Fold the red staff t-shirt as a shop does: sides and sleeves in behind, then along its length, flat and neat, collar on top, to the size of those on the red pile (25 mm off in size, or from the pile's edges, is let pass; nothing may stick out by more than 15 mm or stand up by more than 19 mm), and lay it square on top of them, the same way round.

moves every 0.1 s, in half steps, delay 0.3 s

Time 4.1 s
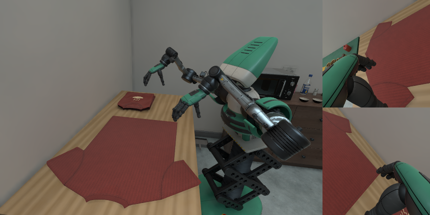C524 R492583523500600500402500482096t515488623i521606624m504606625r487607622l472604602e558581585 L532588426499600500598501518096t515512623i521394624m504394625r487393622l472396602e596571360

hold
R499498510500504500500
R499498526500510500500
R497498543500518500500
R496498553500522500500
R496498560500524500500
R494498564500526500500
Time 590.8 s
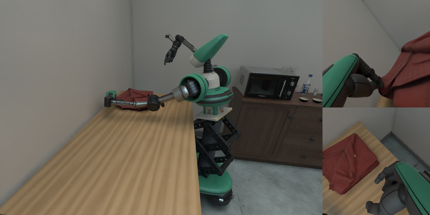C524 R513566628474573436466554576027t515518624i515576625m506543574r490540566l479539559e601559673 L407641590492571570508571430000t511449622i522458623m506454563r490457556l478458551e491624541

L514490496
L517490496497502500500
L517490496497502500500
L517492496
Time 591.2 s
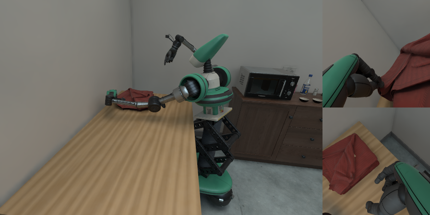C524 R513566628474573436466554576027t515518624i515576625m506543574r490540566l479539559e601559673 L409638589492572569508569428000t511449622i522458623m506454563r490457556l478458551e493626543

L518494497498502499500
L520494496498502499500
L519496493496502499500
L521496494497504500500
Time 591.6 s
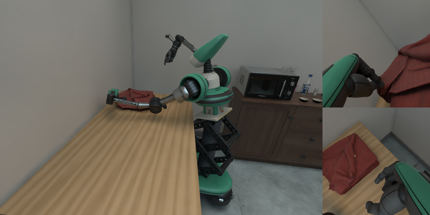C524 R513566628474573436466554576027t515518624i515576625m506543574r490540566l479539559e601559673 L412637589492573568508568427000t511449622i522458623m506454563r490457556l478458551e495629544

L522496496497504500500
L522496496
L521498494498504499500
L520498496
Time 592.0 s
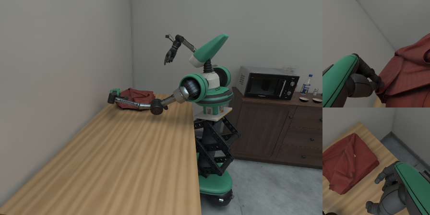C524 R513566628474573436466554576027t515518624i515576625m506543574r490540566l479539559e601559673 L416636588494575566507567426000t511449622i522458623m506454563r490457556l478458551e497632544

L520500496497504500500
L520500496497504500500
L518502497e509508508
L518502497500504500500
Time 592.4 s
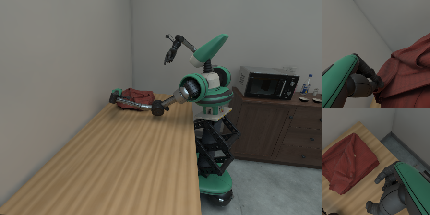C524 R513566628474573436466554576027t515518624i515576625m506543574r490540566l479539559e601559673 L421635587495575566506566425000t511449622i522458623m506454563r490457556l478458551e499635545

L518504497
L515502498498504499500
L514502499
L513502498
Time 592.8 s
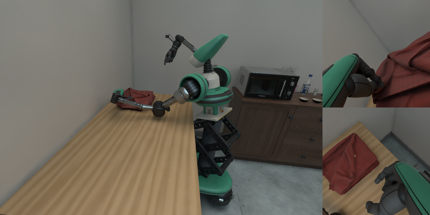C524 R513566628474573436466554576027t515518624i515576625m506543574r490540566l479539559e601559673 L424636586497576565503565424000t511449622i522458623m506454563r490457556l478458551e502637546

L513504498500502500500
L510504498e505508491
L507502498500502500500
hold
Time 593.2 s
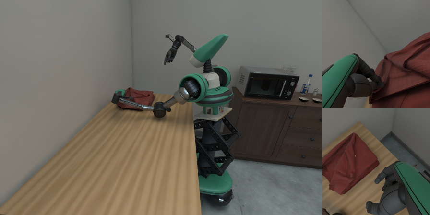C524 R513566628474573436466554576027t515518624i515576625m506543574r490540566l479539559e601559673 L427637586498576564503564424000t511449622i522458623m506454563r490457556l478458551e503639546

hold
hold
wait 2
L500498500e500508476
Le499514441
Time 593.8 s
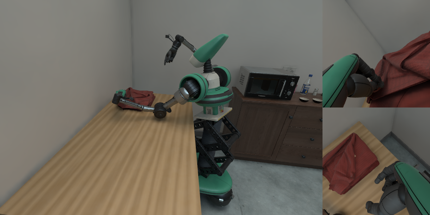C524 R513566628474573436466554576027t515518624i515576625m506543574r490540566l479539559e601559673 L428637586499576564502564424000t511449622i522458623m506454563r490457556l478458551e504640545

Le500512415
Le498504408
Le497494407
Le494486410
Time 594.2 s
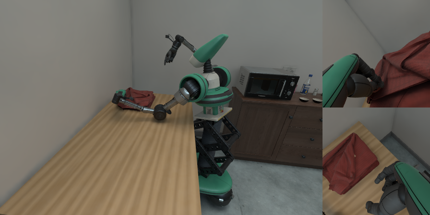C524 R513566628474573436466555576027t515518624i515576625m506543574r490540566l479539559e601559673 L428637586499577564502564423000t511449622i522458623m506454563r490457556l478458551e504641539

L502500501e493474411
Le491466416
Le489456421
L501498498501500498500e485450429
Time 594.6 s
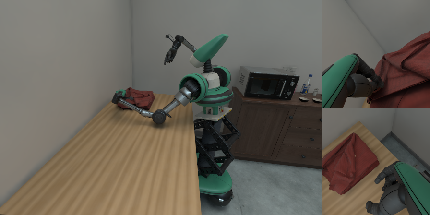C524 R513566628474573436466554576027t515518624i515576625m506543574r490540566l479539559e601559673 L428637586498577564502564423000t511449622i522458623m506454563r490457556l478458551e503640521

Le486444437
L502500501e486440446
Le485436453
Le485438463
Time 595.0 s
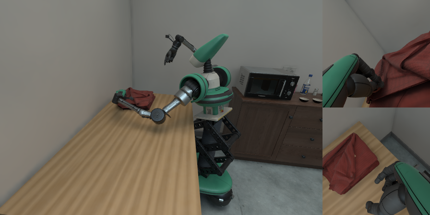C524 R513566628474573436466554576027t515518624i515576625m506543574r490540566l479539559e601559673 L428637586499577564502564423000t511449622i522458623m506454563r490457556l478458551e501632505

Le485440471
Le487442478
Le491454486
hold
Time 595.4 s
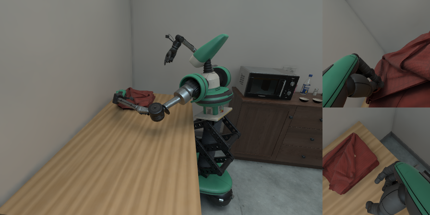C524 R513566628474573436466554576027t515518624i515576625m506543574r490540566l479539559e601559673 L429637586499577564502564423000t511449622i522458623m506454563r490457556l478458551e498619495

hold
hold
L500500500
hold
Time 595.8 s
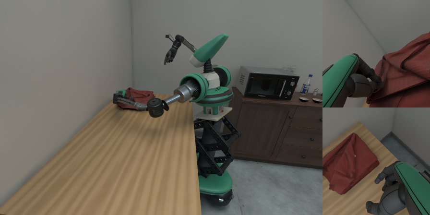C524 R513566628474573436465554576027t515518624i515576625m506543574r490540566l479539559e601558673 L428637586498577564501564423000t511449622i522458623m506454563r490457556l478458551e496610492

hold
L502496501
L503492503498498499500
L505490504496498499500
L506490502494498500500e501498496
L507490504494498500500
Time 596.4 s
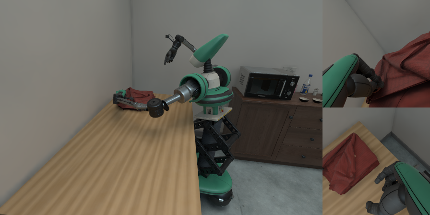C524 R513566628474573436466554576027t515518624i515576625m506543574r490540566l479539559e601558673 L428637586498577564501564423000t511449622i522458623m506454563r490457556l478458551e496610492

L507490504494498500500
L509490505494498500500
L509492505493496499500
L512496505493496499500
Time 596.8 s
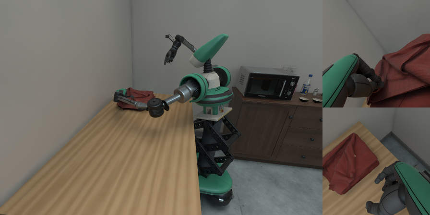C524 R513566628474573436466554576027t515518624i515576625m506543574r490540566l479539559e601559673 L429635587498579562503562421000t511449622i522458623m506454563r490457556l478458551e496609491

L513498503494498500500
L516502503496498499500
L516502503496496499500
L514502502496496499500
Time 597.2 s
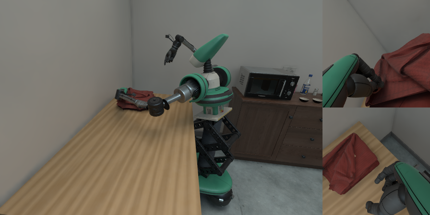C524 R513566628474573436466554576027t515518624i515576625m506543574r490540566l479539559e601559673 L431634587497581558505558419000t511449622i522458623m506454563r490457556l478458551e496607489

L514504502494498500500
L514504502496498499500
L511504502497498500500
hold
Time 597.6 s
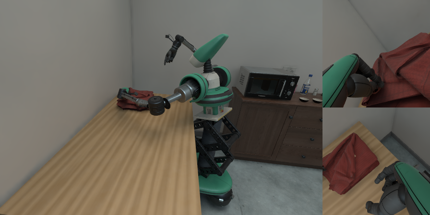C524 R513566628474573436466554576027t515518624i515576625m506543574r490540566l479539559e601559673 L434635588496583555507555417000t511449622i522458623m506454563r490457556l478458551e497604487

hold
hold
hold
hold
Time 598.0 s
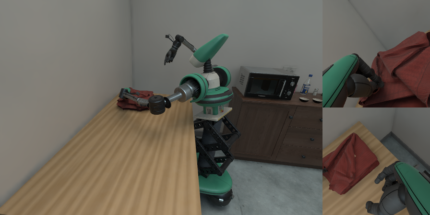C524 R513566628474573436466554576027t515518624i515576625m506543574r490540566l479539559e601559673 L436636588495585553508553416000t511449622i522458623m506454563r490457556l478458551e498602486

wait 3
L501500498
L504500495
L505500494
L505498494498500499500
L504498493
L505500491
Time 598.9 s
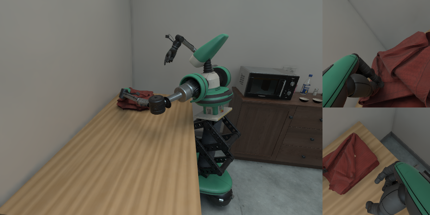C524 R513566628474573436466554576027t515518624i515576625m506543574r490540566l479539559e601559673 L436636588495585553508553416000t511449622i522458623m506454563r490457556l478458551e498602485

L505502491
L505502491
L505500491
L505502491
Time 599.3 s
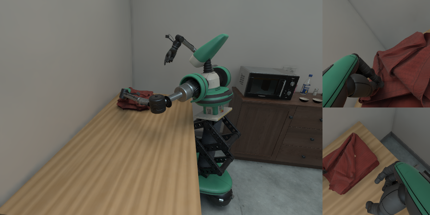C524 R513566628474573436466554576027t515518624i515576625m506543574r490540566l479539559e601559673 L437636586496585553508553415000t511449622i522458623m506454563r490457556l478458551e499600484

L507502492
L505504491
L504502493500498500500
hold
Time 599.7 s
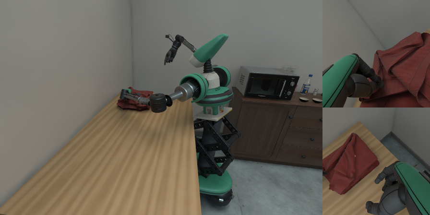C524 R513566628474573436466554576027t515518624i515576625m506543574r490540566l479539559e601559673 L438636585496585553508553415000t511449622i522458623m506454563r490457556l478458551e500598482

L503500497
hold
hold
L500500500
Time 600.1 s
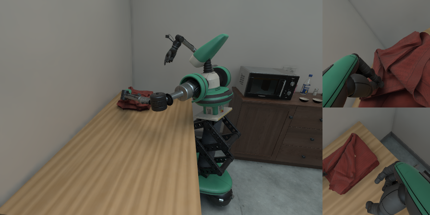C524 R513566628474573436466554576027t515518624i515576625m506543574r490540566l479539559e601559673 L439637584495585553509553416000t511449622i522458623m506454563r490457556l478458551e500595481

hold
hold
L497500503
L493500505
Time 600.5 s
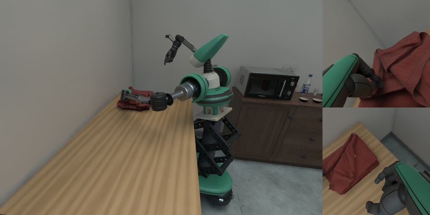C524 R513566628474573436466554576027t515518624i515576625m506543574r490540566l479539559e601559673 L439637583495585553509553416000t511449622i522458623m506454563r490457556l478458551e500595481

L492502506
L489502506
L488502508499502502500
L488502508
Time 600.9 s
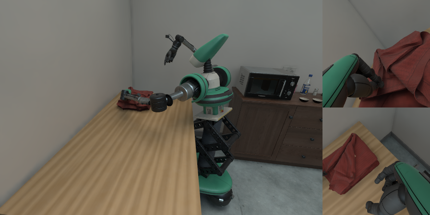C524 R513566628474573436466554576027t515518624i515576625m506543574r490540566l479539559e601559673 L438637584495585553509553416000t511449622i522458623m506454563r490457556l478458551e500597482

L486502507
L486502507
L485500508502500501500
L483502507
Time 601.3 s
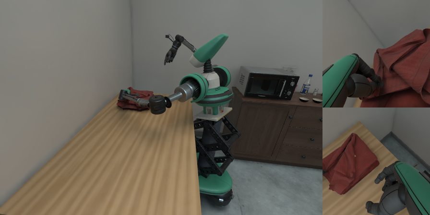C524 R513566628474573436466554576027t515518624i515576625m506543574r490540566l479539559e601559673 L436638586495585552508552415000t511449622i522458623m506454563r490457556l478458551e499601484

L482502505
L483500504
L485500505
L485500505
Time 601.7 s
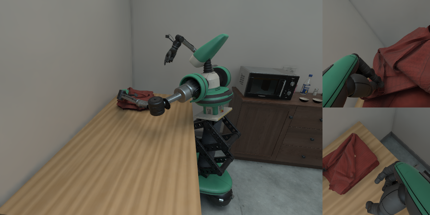C524 R513566628474573436466554576027t515518624i515576625m506543574r490540566l479539559e601559673 L432638587495585553507553415000t511449622i522458623m506454563r490457556l478458551e497605487

L486500504
L486498501
L489498501
L490498502
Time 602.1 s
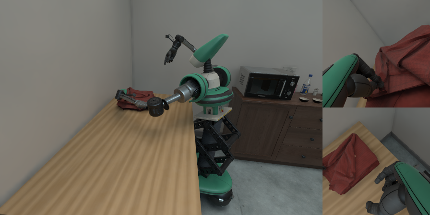C524 R513566628474573436466554576027t515518624i515576625m506543574r490540566l479539559e601559673 L429639588495585553508553416000t511449622i522458623m506454563r490457556l478458551e496608491

hold
L497500500
hold
hold
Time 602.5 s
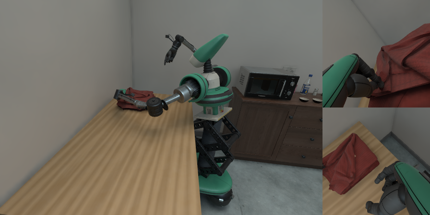C524 R513566628474573436466554576027t515518624i515576625m506543574r490540566l479539559e601559673 L427639588495585553508553415000t511449622i522458623m506454563r490457556l478458551e495609493

hold
L500498497
L500498494t505497500i498504498m500500502r500501502l500501501
L501498493t504508502i495493502m500503505r500501503l501501503
L501498493t504508503i495491503m500502507r500501506l501502507
L498496493t506515503i496485503m500502509r500501505l500501505
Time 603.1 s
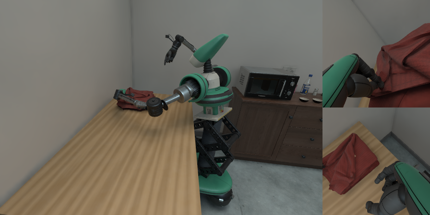C524 R513566628474573436466554576027t515518624i515576625m506543574r490540566l479539559e601559673 L426639588495585553508553415000t511449622i522458623m506454563r490457556l478458551e495610493

L499494492t509513503i497485503l500501503
L499492489t511520503i495478502m500500505r500500502l500500502
L501494487t511523501i494472499r500500502
L499494483507500501500t504519499i497477497r500500502l500500502
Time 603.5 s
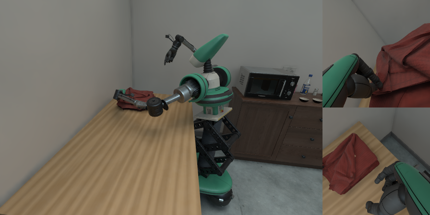C524 R513566628474573436466554576027t515518624i515576625m506543574r490540566l479539559e601559673 L426638587495585553508553415000t507452622i518456623m506457569r490459561l479460556e495609493

L501494480517500502500t498510500i499489499r500500502
L501498480523500501500t496501500i501501500r500500502
L505502483523500501500i501505501l501500501e518532492
L503504487523500501500r500501501e518542497
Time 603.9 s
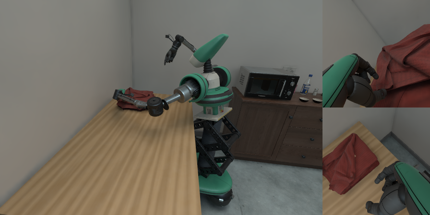C524 R513566628474573436466554576027t515518624i515576625m506543574r490540566l479539559e601559673 L426637584495584554507554416020t519477624i514427625m506456574r490459564l478461558e496608491

L504506490520500501500e516540500
L500504494513500501500i500501500
hold
L500498500
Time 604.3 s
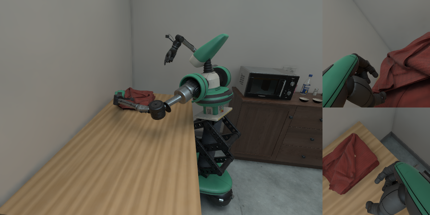C524 R513566628474573436466554576027t515518624i515576625m506543574r490540566l479539559e601559673 L427637581494574566507567426021t515478624i515428625m506457574r490459566l479461559e499613489

hold
hold
L503502503
L503504505497502500500
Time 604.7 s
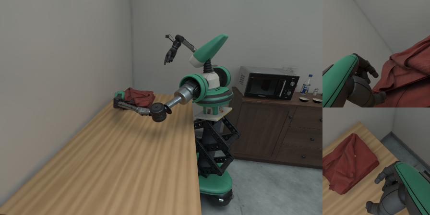C524 R513566628474573436466554576027t515518624i515576625m506543574r490540566l479539559e601559673 L427637581493571570506571430021t515478624i515428625m506457574r490460566l479461560e500616489

L506506508497504500500
L506506508496504499500e498508509
L506510508494502500500e499510507
L503506508494502500500
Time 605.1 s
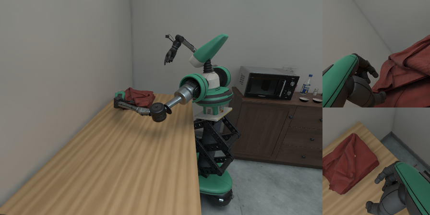C524 R513566628474573436466554576027t515518624i515576625m506543574r490540566l479539559e601559673 L427638581494571570506570429021t515478624i515428625m506457574r490460566l479461560e500616489

L505504510
L505504510497502500500
L505506510497502500500
L505504510
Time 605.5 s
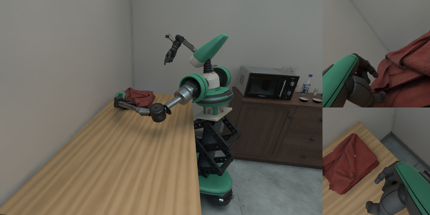C524 R513566628474573436466554576027t515518624i515576625m506543574r490540566l479539559e601559673 L428639583496574568505568426021t515478624i515428625m506457574r490460566l479461560e500618491

L505504510
L504502511
L502500513
L502500513
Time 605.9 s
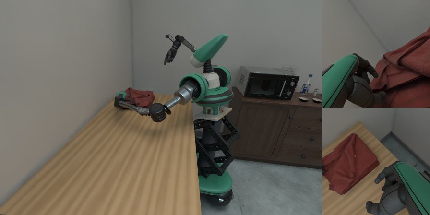C524 R513566628474573436466554576027t515518624i515576625m506543574r490540566l479539559e601559673 L429641585496575567504567426021t515478624i515428625m506457574r490460566l479461560e499618492

L504500511
L504498511
L502496510
L501496508
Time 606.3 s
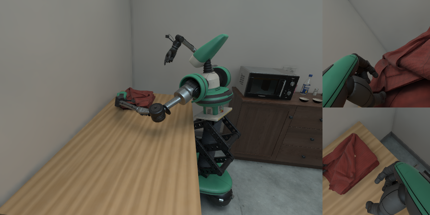C524 R513566628474573436466554576027t515518624i515576625m506543574r490540566l479539559e601559673 L430641587496574567504567426021t515478624i515428625m506457574r490460566l479461560e499619493

hold
hold
hold
hold
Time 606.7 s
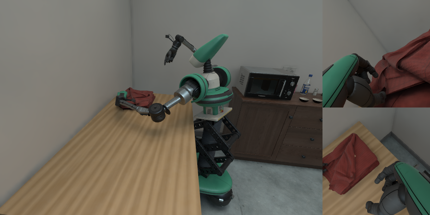C524 R513566628474573436466554576027t515518624i515576625m506543574r490540566l479539559e601559673 L430640589496574567504567426021t515478624i515428625m506457574r490460566l479461560e499619493

L500500494496500499500
L499500492491500498500t500498500i500502500
L498502493483500498500t500496499i500504499
L500502497474500499500t500498500i500502500
L500502500472500499500t500498500i500502500
L500504500474500499500t500495499i501506499m500500498r500500498l500500498
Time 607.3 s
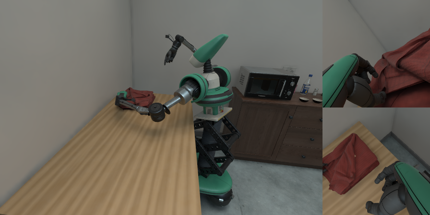C524 R513566628474573436466554576027t515518624i515576625m506543574r490540566l479539559e601559673 L430641588497576565505565424020t515478624i515428625m506457574r490460566l479461560e498618493

L500504503480500499500t500498500i500503500m500500501r500499500l500501500
L502502504484500500500t500497499i500504499m500499500l500501500
L502500507t500501501i499499501m500500501r500500501l500500501
L502500507496500502500t500499500i500502500
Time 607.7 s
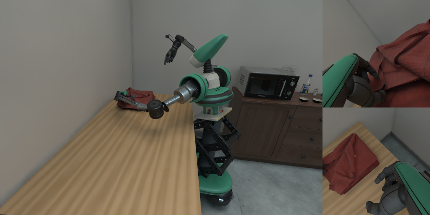C524 R513566628474573436466554576027t515518624i515576625m506543574r490540566l479539559e601559673 L430642588498586550505550414016t515474624i515431625m506457574r490460566l479461559e496613493

Lt501494499i501506499m500500498r500500498l500499498
Lt501487497i502513497m500500497r500500497
Lt500490498i501509498m500500497l501500497
Lt499506501i499494501m500500502r500500502l500500501
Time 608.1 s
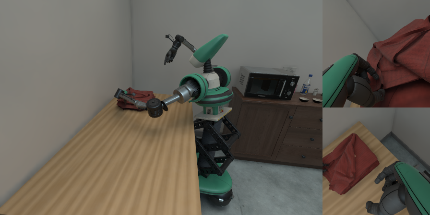C524 R513566628474573436466554576027t515518624i515576625m506543574r490540566l479539559e601559673 L430643589498590544505544410013t515473624i515433625m506457574r490460566l479461559e495612495

Lm500500502r500500502
Lt499510502l500500502
Lt500504501m500500501r500500501l500500501
hold
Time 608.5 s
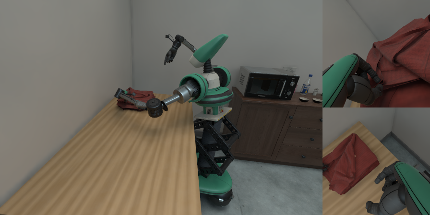C524 R513566628474573436466554576027t515518624i515576625m506543574r490540566l479539559e601559673 L430643589498590544505544410000t516463622i517442623m506457571r490460563l479461557e494612495

hold
L500500500
hold
hold
Lt500501500
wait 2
L501502498508500499500t500499500i500501500
L503502497516498500500t500498500
L502504494521498500500t500494499i500505499m500500498r500500498l501500498
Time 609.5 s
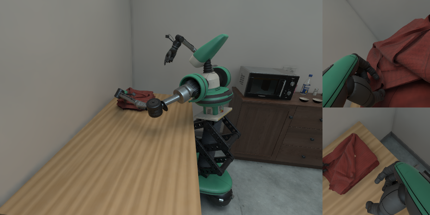C524 R513566628474573436466554576027t515518624i515576625m506543574r490540566l479539559e601559673 L430643589498590544505544410013t515473624i515433625m506457574r490460566l478461559e494612495

L501502496521500500500m500500497r500500497
L501502496520500501500t501493498i501507498m500500497l501500497
L501502496520500501500t500497500i500503500m500500497r500500497
L501504493516500500500t500497500i500503500m500500497r500500497l500500498
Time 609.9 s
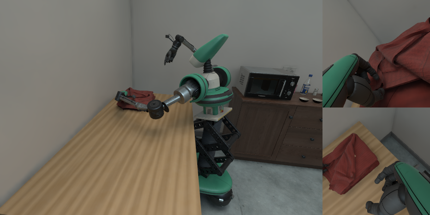C524 R513566628474573436465554576027t515518624i515576625m506543574r490540566l479539559e601559673 L430643588497585553506553415008t515469624i516436625m506457573r490460565l479461558e496614493

L501504493511500499500t499502502i499498502m500500504r500500503l500500503
L501502496506500500500t500500501i500500501
L500500500t500499501i500501501
L500500500t500497500i500504500
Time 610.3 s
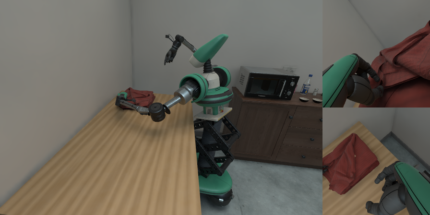C524 R513566628474573436466554576027t515518624i515576625m506543574r490540566l479539559e601559673 L430643588496578563505563422001t515465623i516440624m507457569r490460561l479461556e499618492

Li500504500
hold
Lt500494498i501506498m500500497r500500498l500500498
Lt500500501i500501500m499500500r499500500l500501500
